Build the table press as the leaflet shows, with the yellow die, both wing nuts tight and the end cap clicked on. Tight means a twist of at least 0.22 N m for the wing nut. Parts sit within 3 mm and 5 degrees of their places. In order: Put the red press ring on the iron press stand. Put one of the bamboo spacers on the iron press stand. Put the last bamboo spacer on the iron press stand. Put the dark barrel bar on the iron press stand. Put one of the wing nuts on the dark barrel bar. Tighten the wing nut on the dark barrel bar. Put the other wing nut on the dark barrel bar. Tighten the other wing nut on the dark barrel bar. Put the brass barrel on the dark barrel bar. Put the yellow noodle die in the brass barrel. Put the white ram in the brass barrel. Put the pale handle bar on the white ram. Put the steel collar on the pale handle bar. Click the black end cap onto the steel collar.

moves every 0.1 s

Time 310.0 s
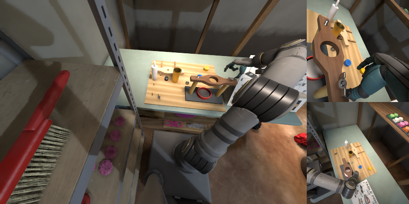C559 R607601353500600500453500588036t510507605i513575605m506536562e563551281

R478500485t500495500
R474500496499500500500t502495500
R475500508t504496500
R480500517t505498500
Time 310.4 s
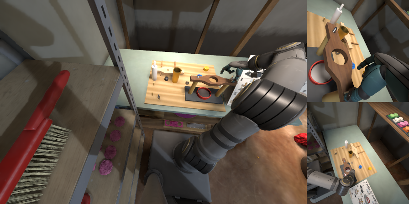C559 R600602351500600500452500588042t508501604i513575605m506536562e558547276

R489500525t506500500
R501500526t505503500
R512501524t503505500
R521500516t501506500
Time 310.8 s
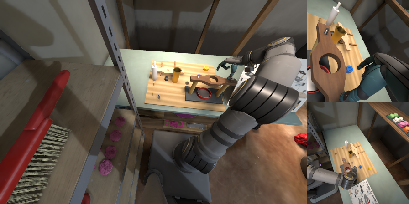C559 R599602358500600499452501588045t516499604i513575605m506536562e560550281

R526500506t499506501
R526500494t497505501
R522501483
R513501476t495500500
